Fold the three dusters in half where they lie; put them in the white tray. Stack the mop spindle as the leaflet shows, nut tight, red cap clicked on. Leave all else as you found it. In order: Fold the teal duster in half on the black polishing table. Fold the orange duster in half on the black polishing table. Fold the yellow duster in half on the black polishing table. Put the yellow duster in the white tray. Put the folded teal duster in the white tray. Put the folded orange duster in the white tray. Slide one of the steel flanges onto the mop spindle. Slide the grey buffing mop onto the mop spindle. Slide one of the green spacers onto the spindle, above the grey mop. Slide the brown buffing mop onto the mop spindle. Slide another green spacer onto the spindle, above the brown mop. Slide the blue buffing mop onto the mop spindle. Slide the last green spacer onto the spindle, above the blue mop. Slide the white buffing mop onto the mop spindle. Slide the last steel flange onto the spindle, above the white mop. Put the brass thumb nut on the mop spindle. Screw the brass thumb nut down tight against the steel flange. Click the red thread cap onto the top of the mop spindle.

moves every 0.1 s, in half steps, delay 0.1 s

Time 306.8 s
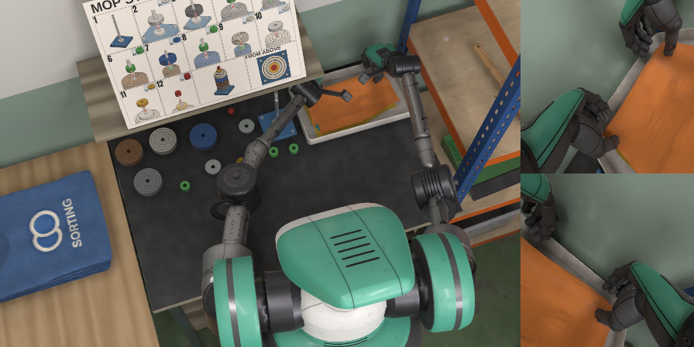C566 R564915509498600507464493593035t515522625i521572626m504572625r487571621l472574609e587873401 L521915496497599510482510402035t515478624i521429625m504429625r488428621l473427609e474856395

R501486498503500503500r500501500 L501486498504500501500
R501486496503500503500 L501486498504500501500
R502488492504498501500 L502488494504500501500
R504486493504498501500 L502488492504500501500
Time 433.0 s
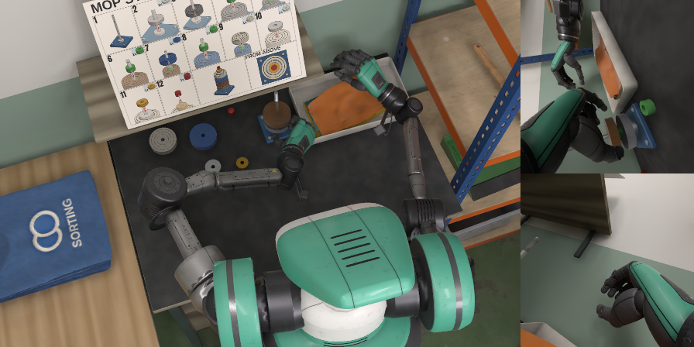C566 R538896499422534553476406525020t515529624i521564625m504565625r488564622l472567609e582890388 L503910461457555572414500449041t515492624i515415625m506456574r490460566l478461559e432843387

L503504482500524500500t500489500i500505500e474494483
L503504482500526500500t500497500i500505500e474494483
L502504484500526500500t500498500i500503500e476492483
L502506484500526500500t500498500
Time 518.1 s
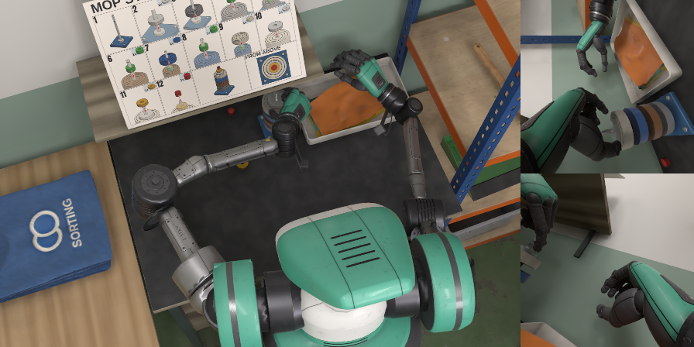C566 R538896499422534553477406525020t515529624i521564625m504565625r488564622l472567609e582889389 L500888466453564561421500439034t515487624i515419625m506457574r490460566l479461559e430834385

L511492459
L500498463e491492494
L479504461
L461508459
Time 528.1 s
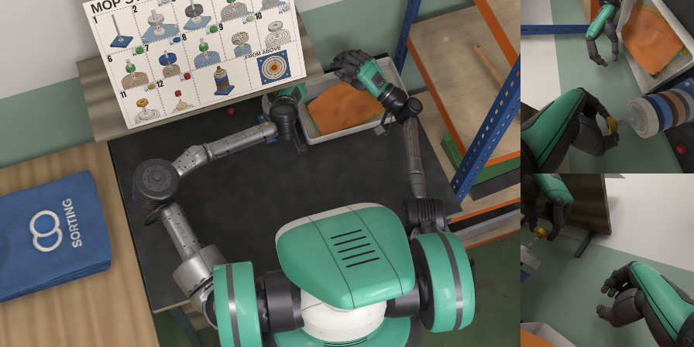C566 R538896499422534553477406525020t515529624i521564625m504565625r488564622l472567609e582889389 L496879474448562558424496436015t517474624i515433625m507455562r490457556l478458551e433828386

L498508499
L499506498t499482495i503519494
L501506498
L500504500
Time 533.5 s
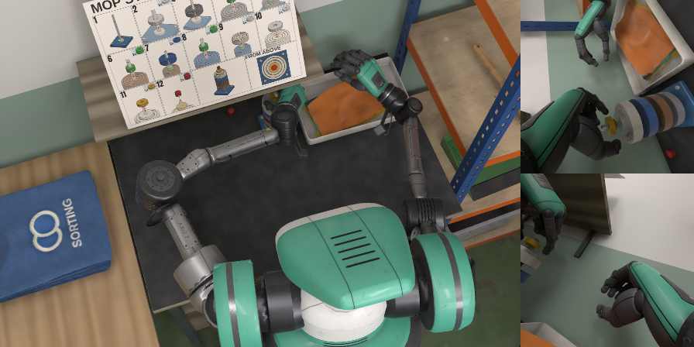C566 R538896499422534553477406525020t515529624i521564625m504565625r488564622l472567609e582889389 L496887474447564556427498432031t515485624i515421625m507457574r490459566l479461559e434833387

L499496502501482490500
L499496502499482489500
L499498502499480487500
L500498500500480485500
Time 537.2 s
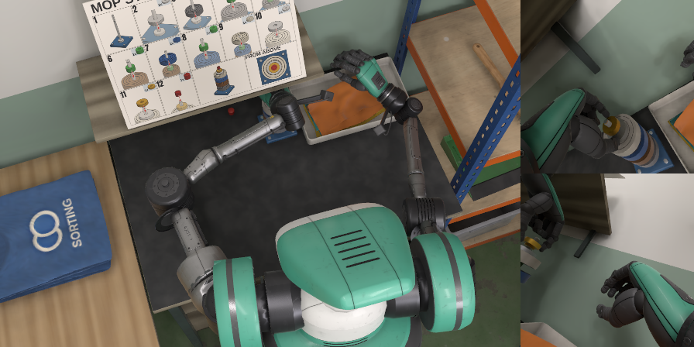C566 R538896499422534553477406525020t515529624i521564625m504565625r488564622l472567609e582889389 L495886474491597524532526409021t515479624i515428625m507457574r490459566l479461559e437846389

Lt500496500i500504500
Lt500499500i500504500
Lt500499500i500502500
Lt501494499i501506499m500500498r500500499l500500499
Lt501492498i501507498m500500497r500500497l501500497
L500500500t501491498i501508498m500500497
Lm500500497r500500497l501499497
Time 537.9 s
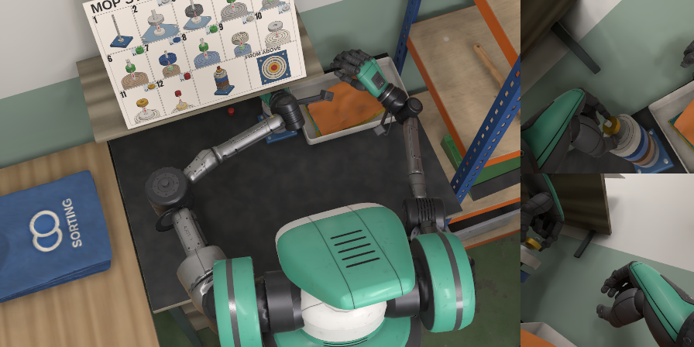C566 R538896499422534553476406525020t515529624i521564625m504565625r488564622l472567609e582889389 L495886474491597524532526409017t515476624i515431625m507457572r490459564l479461557e437846389

Lm500500497r500500497
Li501508499m500500497l500500498
Lm500500497r500500497l500500498
Lt501491498m500500497l500500498
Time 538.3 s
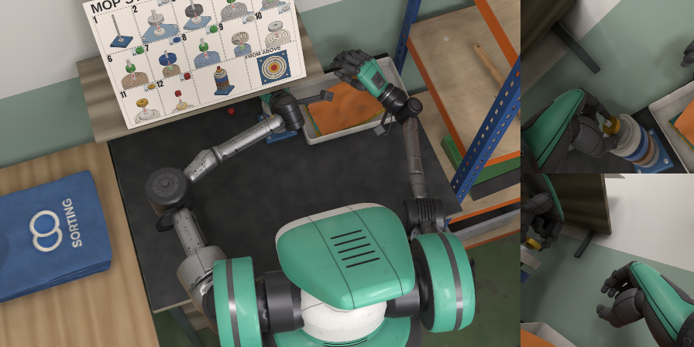C566 R538896499422534553476406525020t515529624i521564625m504565625r488564622l472567609e582889389 L495886474491597524532526409017t515476624i515432625m507457567r490460560l479460554e437846389

Li501508498m500500497r500499497l500499498
hold
Lm500499498l500499499
Lr499499499l500499499
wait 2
Lm500499499r500499499
hold
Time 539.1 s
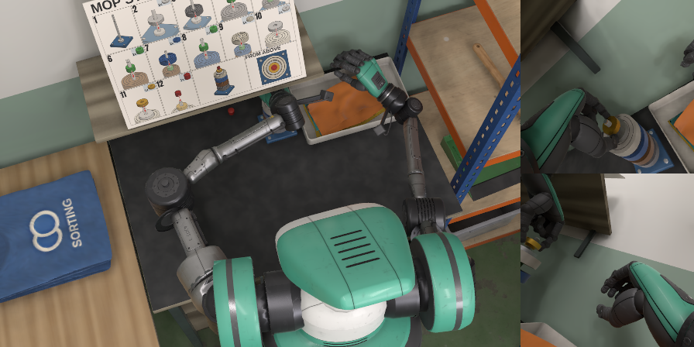C566 R538896499422534553476406525020t515529624i521564625m504565625r488564622l472567609e582889389 L495886474491597524532526409018t515476624i515432625m507455563r490457556l478459551e437846389

hold
Lt501494499i501506499m500500501r500501501l500500501
Lt500503500i500497500m500501502r500501502
Lt500505500i500495500m500501503r500501503l500501502
Lm500500503l501501502
Lm500500503r500500502
Ll501500502
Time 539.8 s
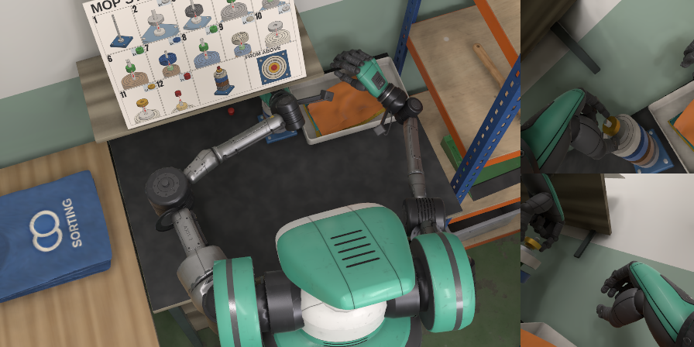C566 R538896499422534553477406525020t515529624i521564625m504565625r488564622l472567609e582889389 L495886474491597524532526409024t515481624i515427625m507456566r490459559l478460554e438846389

Lt500499500i500501500r500500502
Lt500496500i500504500m500500501
Lt501490499i501509499l500500501
Lt500487498i501513498m500500501
Lt498489498i502512498m500500501
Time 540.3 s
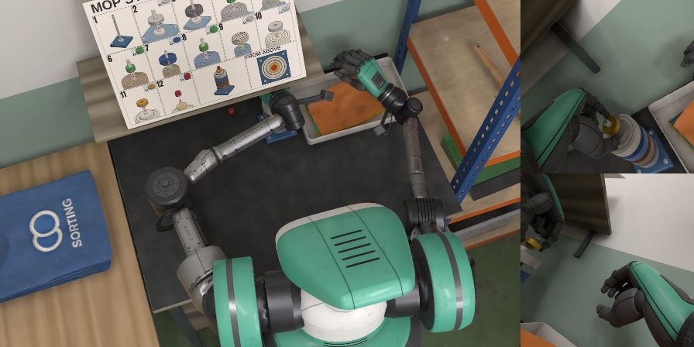C566 R538896499422534553477406525020t515529624i521564625m504565625r488564622l472567609e582889389 L495886474491597524532526409018t515477624i515431625m507456568r490459562l479460556e437846389

Lr500500501
Lt497489498i504511497m500500501
Lt496488498i505511497
Lt495487498i506512497
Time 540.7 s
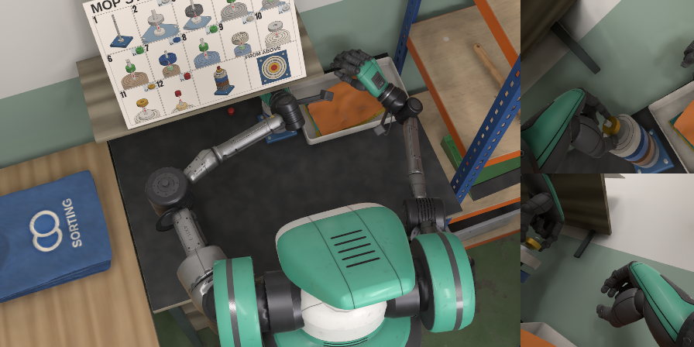C566 R538896499422534553477406525020t515529624i521564625m504565625r488564622l472567609e582889389 L495886474491597524533526409017t512476624i518432625m507456569r490459562l478460556e437846389

Lt495486498i505513497
Lt496485498i504514497l500500501
Lt498486499i502514497
Lt500487499i500514497
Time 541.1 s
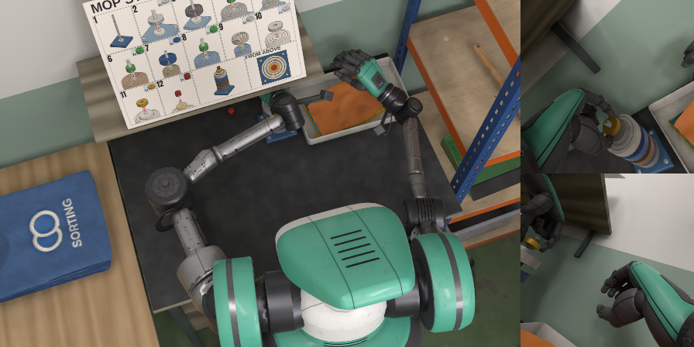C566 R538896499422534553476406525020t515529624i521564625m504565625r488564622l472567609e582889389 L495886474491597524533526409010t502471623i528436625m507456569r490459562l478460556e437846389

Lt496499501i503503500
Lt495502500i504500500
Lt496504500i504498500
Lt500506500i500496500
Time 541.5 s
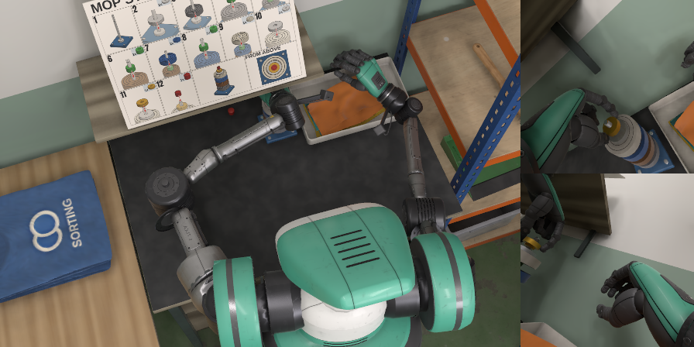C566 R538896499422534553477406525020t515529624i521564625m504565625r488564622l472567609e582889389 L495886474491597524532526409007t496469624i533437626m507456569r490459563l478460557e438846389

Lt508509500i493492500m500500501
Lt515509500i485492500
Lt517507500i484494500
Lt512501499i489500499
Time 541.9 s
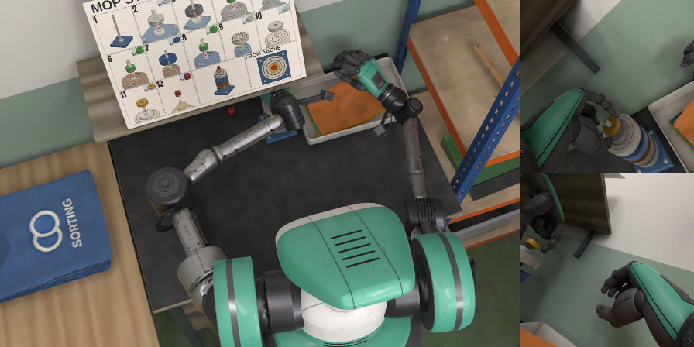C566 R538896499422534553477406525020t515529624i521564625m504565625r488564622l472567609e582889389 L495886474491597524532526409021t506478624i523429626m507456570r490459563l478460557e438846389

Lt506494499i496506499
Lt502489498i499511498
Lt501488498i501512498
Lt498489498i502511498
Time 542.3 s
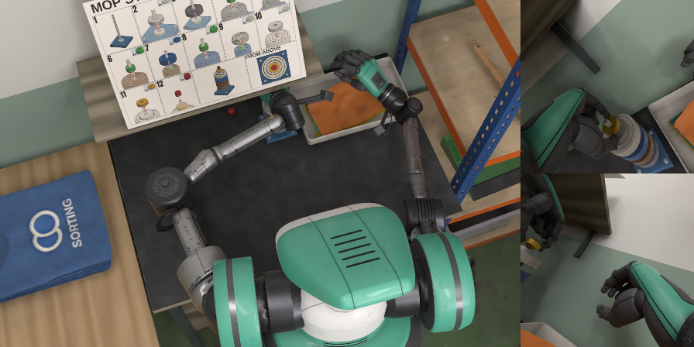C566 R538896499422534553477406525020t515529624i521564625m504565625r488564622l472567609e582889389 L495886474491597524532526409018t515477624i515432625m507456570r490459563l478460557e437846389

Lt497489498i503511498
Lt496489498i504511497
Lt495488498i505511497
Lt496487498i506512497
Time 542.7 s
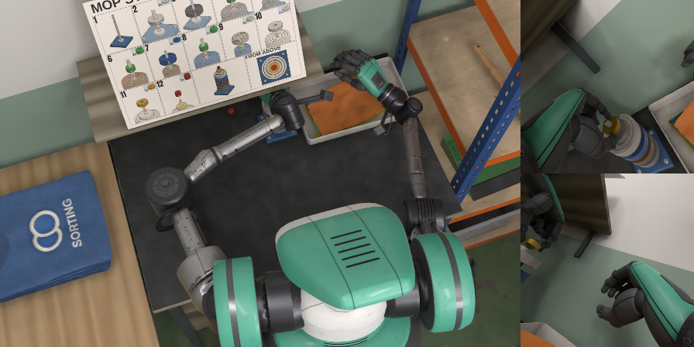C566 R538896499422534553477406525020t515529624i521564625m504565625r488564622l472567609e582889389 L495886474491597524533526409016t510475624i518433625m507456570r490459563l478460557e437846389

Lt496486499i505513498
Lt498486499i504514497
Lt499486499i501514497
hold
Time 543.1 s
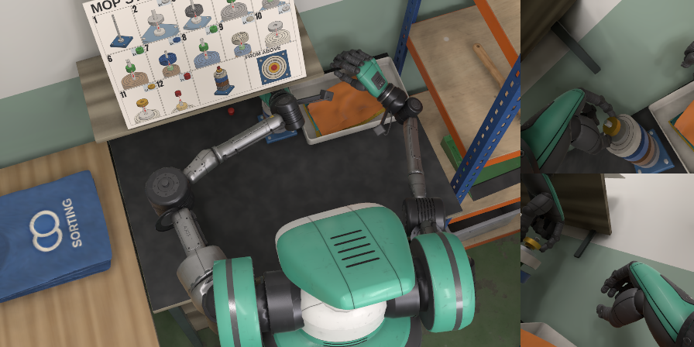C566 R538896499422534553476406525020t515529624i521564625m504565625r488564622l472567609e582889389 L495886474491597524533526409008t500469624i529437625m507456570r490459563l478460557e437846389

Lt496501501i503501500
Lt496505501i504498500
Lt498506500i503497500
Lt505508500i496494500
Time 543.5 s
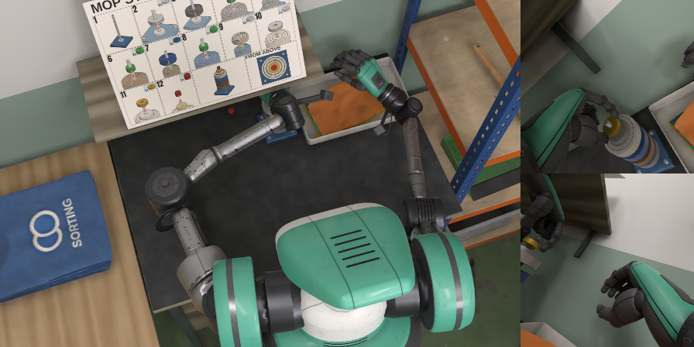C566 R538896499422534553477406525020t515529624i521564625m504565625r488564622l472567609e582889389 L495886474491597524532526409008t495470624i534437625m507456570r490459563l478460557e438846389

Lt512509500i488491500
Lt517509500i484492500
Lt514504499i487497499
Lt508497499i493504499
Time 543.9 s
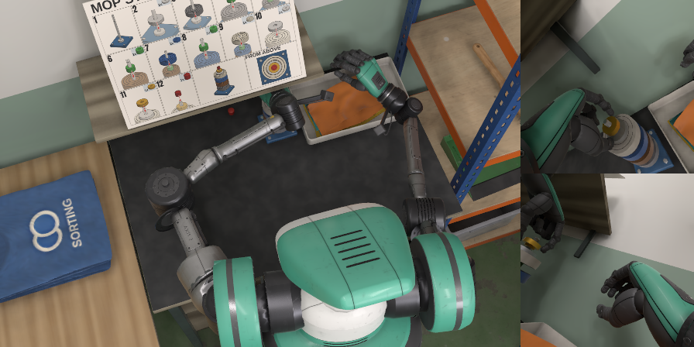C566 R538896499422534553477406525020t515529624i521564625m504565625r488564622l472567609e582889389 L495886474491597524532526409022t510479624i520428625m507456570r490459563l478460557e438846389

Lt503491499i498510499
Lt501488498i500512498
Lt499489498i502511498
Lt498489498
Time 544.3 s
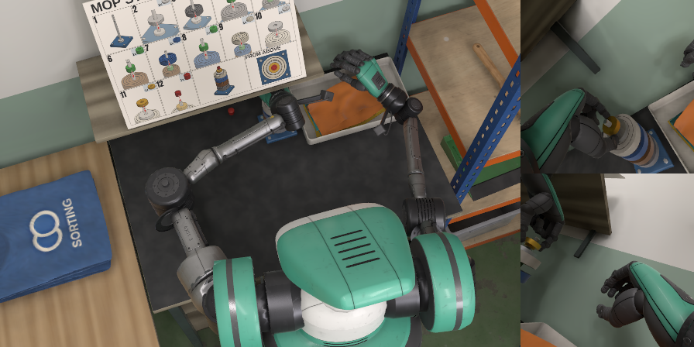C566 R538896499422534553477406525020t515529624i521564625m504565625r488564622l472567609e582889389 L495886474491597524532526409018t514477624i515432625m507456570r490459563l478460557e437846389

Lt497489498i504511498
Lt496488498i505511498
Lt495487498i506512497
Lt495486498i505513497
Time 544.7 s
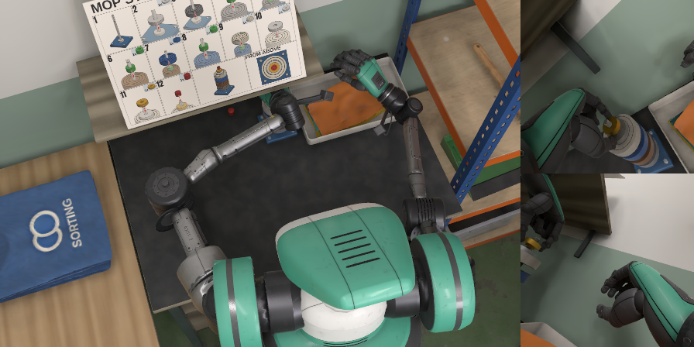C566 R538896499422534553477406525020t515529624i521564625m504565625r488564622l472567609e582889389 L495886474491597524533526409016t509476624i520433625m507456570r490459563l478460557e438846389

Lt496485499i503513497
Lt498485499i502513497
Lt500486499i500512498
Lt496498500i504502500
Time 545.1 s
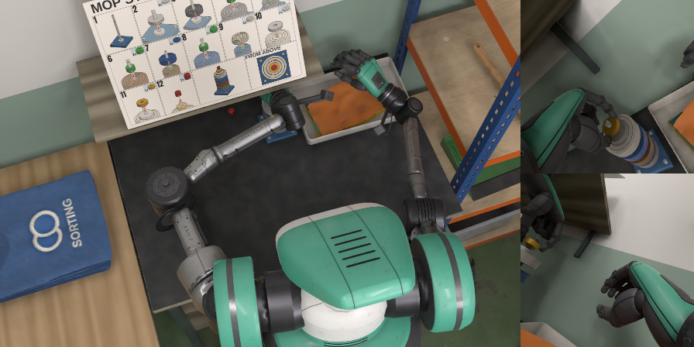C566 R538896499422534553477406525020t515529624i521564625m504565625r488564622l472567609e582889389 L495886474491597524532526409008t500470624i530438625m507456570r490459563l478460557e438846389

Lt495501500i504498500
Lt495503500
Lt501506500i499494500
Lt509508500i491492500
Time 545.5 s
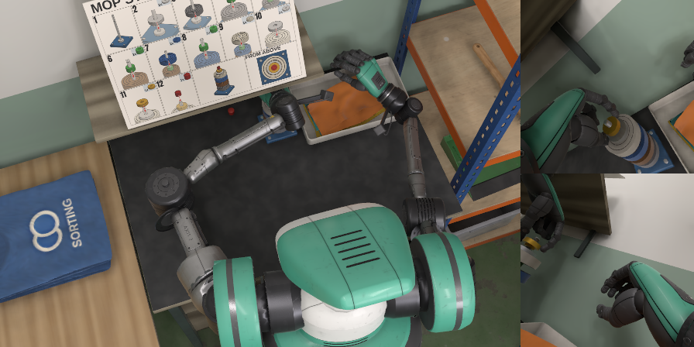C566 R538896499422534553476406525020t515529624i521564625m504565625r488564622l472567609e582889389 L495886474491597524533526409010t495471624i534437625m507456570r490459563l478460557e437846389

Lt516509499i485491500
Lt516507499i484494500
Lt510501499i490501500
Lt505493499i497508499
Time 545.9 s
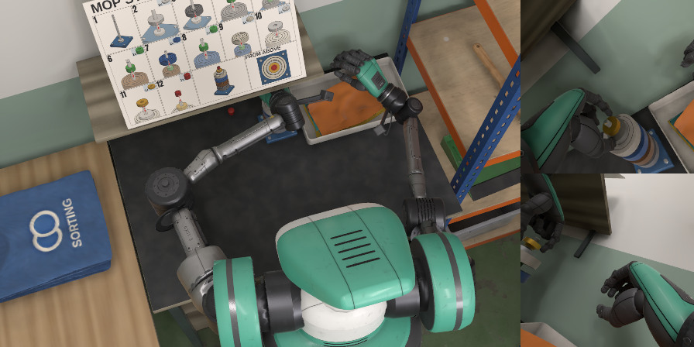C566 R538896499422534553477406525020t515529624i521564625m504565625r488564622l472567609e582889389 L495886474491597524532526409023t512480624i517427625m507456570r490459563l478460557e437846389

Lt502488498i500513498
Lt499488498i501511498
Lt498490498i502510498
Lt497489499i503510498
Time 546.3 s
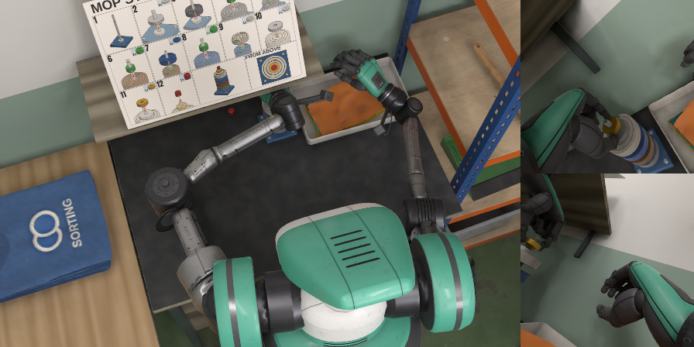C566 R538896499422534553477406525020t515529624i521564625m504565625r488564622l472567609e582889389 L495886474491597524532526409017t514476624i515433625m507456570r490459563l478460557e437846389

Lt496489498i505510497
Lt496488498i506511497
Lt495487498i505512497
Lt496486499i504512498
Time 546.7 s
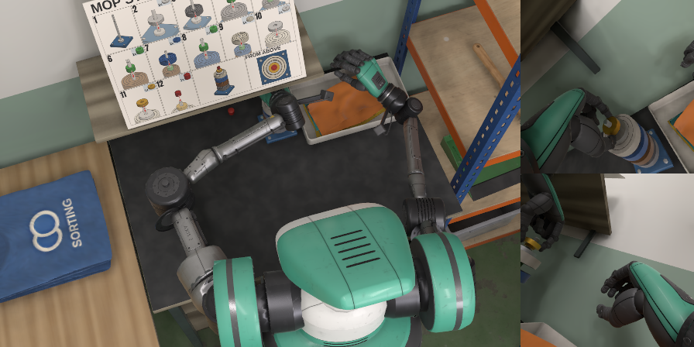C566 R538896499422534553477406525020t515529624i521564625m504565625r488564622l472567609e582889389 L495886474491597524533525409014t508474624i522434625m507456570r490459563l478460557e438846389

Lt497486499i503513498
Lt499486499
Lt496497500i504503500
Lt495500500i504500500
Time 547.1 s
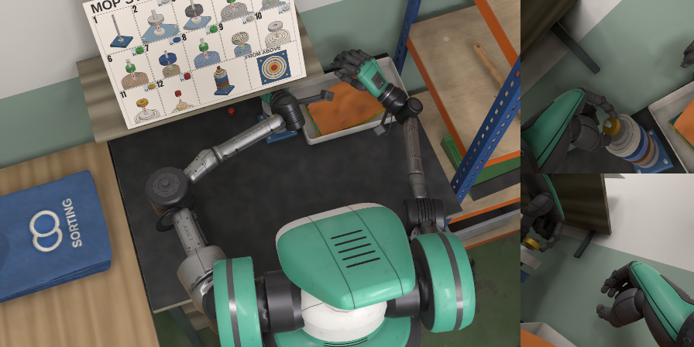C566 R538896499422534553477406525020t515529624i521564625m504565625r488564622l472567609e582889389 L495886474491597524532526409006t500469624i530439626m507456570r490459563l478460557e438846389

Lt494502500i504498500
Lt498505500i501496500
L500500500t506508500i494492500
Lt514509500i487491500
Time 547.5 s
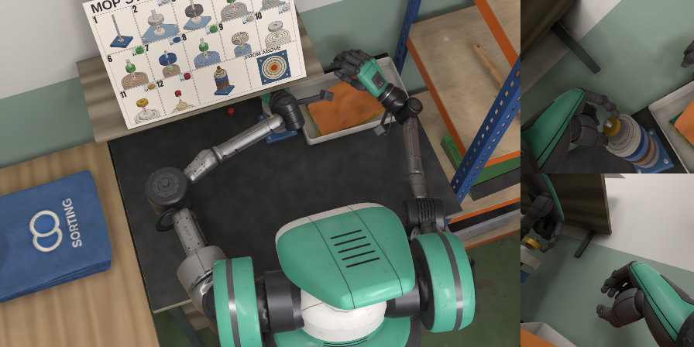C566 R538896499422534553477406525020t515529624i521564625m504565625r488564622l472567609e582889389 L495886474491597524532526409011t495472624i533436626m507456570r490459563l478460557e437846389

Lt517508499i484493499
Lt513503499i488498499
Lt507496499i494505499
Lt503490499i499511499
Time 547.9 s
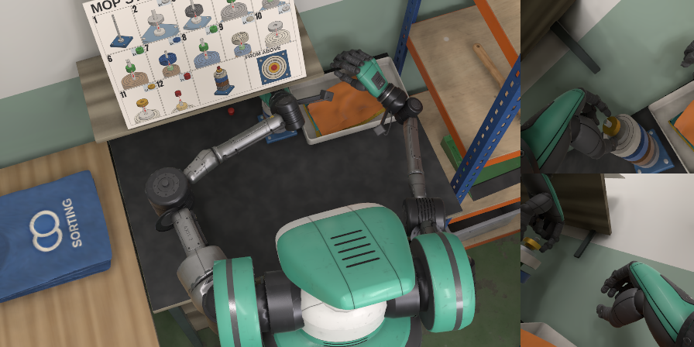C566 R538896499422534553477406525020t515529624i521564625m504565625r488564622l472567609e582889389 L495886474491597524532526409022t514479624i516428625m507456570r490459563l478460557e437846389

Lt501488498i501512498
Lt498489498
Lt497490498i502509498
Lt496489498i504510498
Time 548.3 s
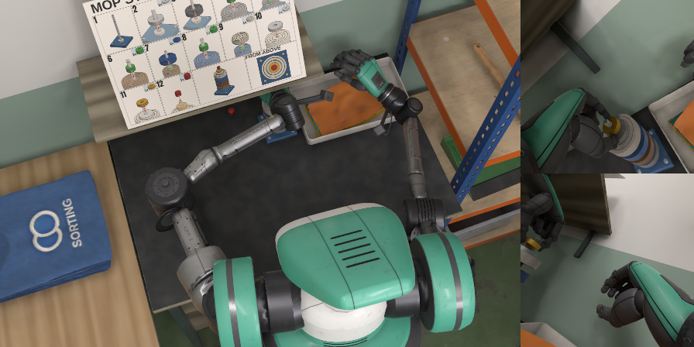C566 R538896499422534553477406525020t515529624i521564625m504565625r488564622l472567609e582889389 L495886474491597524532526409016t514476624i515433625m507456570r490459563l478460557e438846389

Lt495488498i505510498
Lt495487498i506511497
Lt495486498i505512497
Lt496486499i504513498
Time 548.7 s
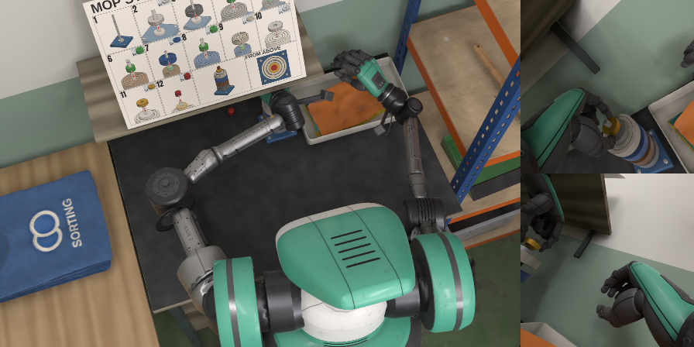C566 R538896499422534553477406525020t515529624i521564625m504565625r488564622l472567609e582889389 L495886474491597524533526409013t506474624i523434625m507456570r490459563l478460557e438846389

Lt498486499i502513498
Lt500486499
Lt495499500i503501500
Lt494502500i504498500
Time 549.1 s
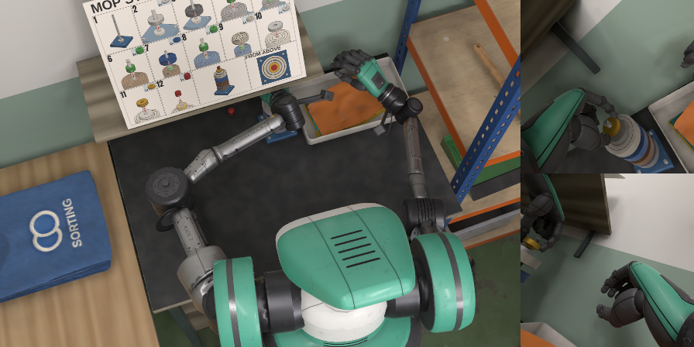C566 R538896499422534553477406525020t515529624i521564625m504565625r488564622l472567609e582889389 L495886474491597524533526409006t499468624i531439625m507456570r490459563l478460557e438846389

Lt496504500i503497500
Lt503507500i498494500
Lt511509500i490491500
Lt516509500i484492500
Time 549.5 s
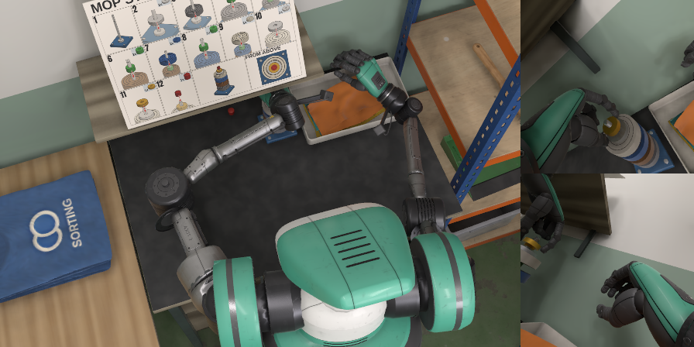C566 R538896499422534553476406525020t515529624i521564625m504565625r488564622l472567609e582889389 L495886474491597524532526409013t498473625i532434626m507456570r490459563l478460557e437846389

Lt515505499i486496499
Lt509499499i492502499
Lt504492499i497508499
Lt502488498i500512498
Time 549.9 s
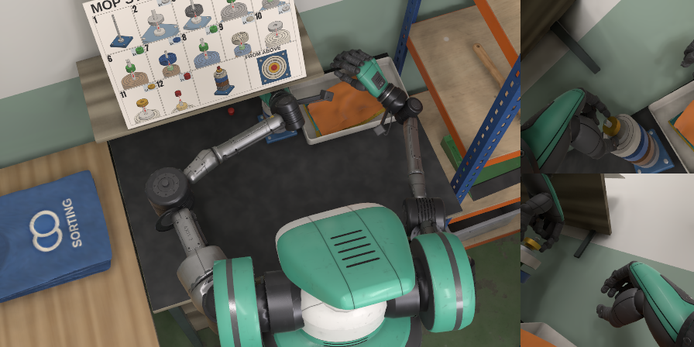C566 R538896499422534553477406525020t515529624i521564625m504565625r488564622l472567609e582889389 L495886474491597524532526409020t514478624i516430625m507456570r490459563l478460557e437846389

Lt499489498i502511498
Lt498490498
Lt497489498i503510498
Lt496489498i505510498
